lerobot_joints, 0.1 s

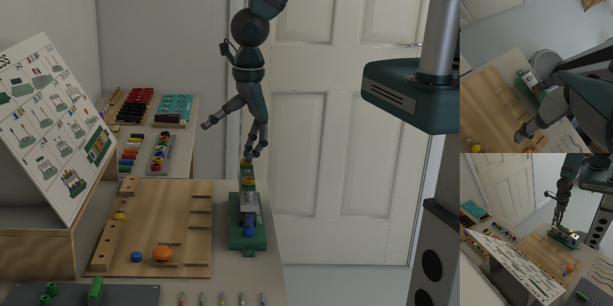R joints -75 37 113 30 169, 188 459 172, 3 60 -80, -5 -80 -60, 96, tips 15 -13 123, 23 104 125, 7 107 125. Torso joints 770. Base. Camera -807 759 558, 89 -27 -37, -28 -96 3
{"j1.pos": -75.4, "j2.pos": 37.1, "j3.pos": 113.3, "j4.pos": 29.9, "j5.pos": 168.6, "grip.pos": 100, "thumb_x.pos": 15.1, "thumb_y.pos": -12.5, "thumb_z.pos": 122.8, "index_x.pos": 23.4, "index_y.pos": 104.2, "index_z.pos": 124.8, "middle_x.pos": 7.0, "middle_y.pos": 106.7, "middle_z.pos": 125.4, "t1.pos": 770.4, "forward.pos": 0.0, "left.pos": 0.0, "turn_left.pos": 0.0}

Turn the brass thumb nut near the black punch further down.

{"j1.pos": -75.6, "j2.pos": 37.2, "j3.pos": 113.3, "j4.pos": 29.4, "j5.pos": 169.0, "grip.pos": 100, "thumb_x.pos": 15.1, "thumb_y.pos": -12.4, "thumb_z.pos": 122.8, "index_x.pos": 23.1, "index_y.pos": 105.7, "index_z.pos": 124.6, "middle_x.pos": 5.2, "middle_y.pos": 105.0, "middle_z.pos": 126.1, "t1.pos": 770.3, "forward.pos": 0.1, "left.pos": 0.0, "turn_left.pos": 0.0}
